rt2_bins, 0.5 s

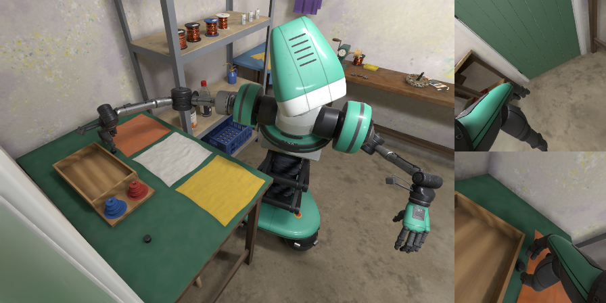R 432 -735 831, -1 0 -100, -36 -93 1, 34, tips 15 22 124, 24 71 125, 7 71 125, -10 40 66, -21 39 60. L 311 459 685, 0 0 -100, -100 0 0, 96, tips 15 12 123, 21 -106 124, 4 -106 125, -13 -107 122, -28 -104 102. Base. Camera 930 43 1488, -67 -29 -68, -38 92 -1

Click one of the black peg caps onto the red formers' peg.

0 128 128 124 128 128 128 165 128 128 128 128 128 128 128 128 128 128 128 128 128 128 128 128 128 128 128 128 128 0 128 128 128 128 128 128 128 128 128 128 128 128 128 128 128 128 128 128
